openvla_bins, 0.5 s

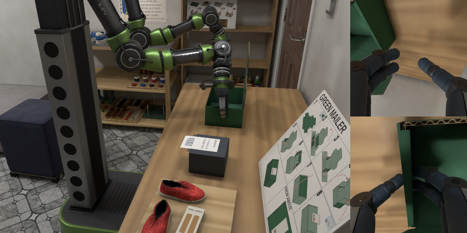R 188 -12 1197, 11 90 42, 17 -44 88, 8, tips 0 -13 145, 12 13 146, -12 12 146. L 255 -256 1468, 28 96 -3, 44 -10 89, 27, tips 0 23 146, 12 -21 146, -12 -21 147. Base. Camera 1378, -1 -90 -44

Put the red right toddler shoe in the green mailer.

128 128 128 128 128 128 154 128 98 128 128 157 128 128 158 128 128 128 128 128 128 128 54 128 128 128 128 128 128 128 128 128 128 128 128
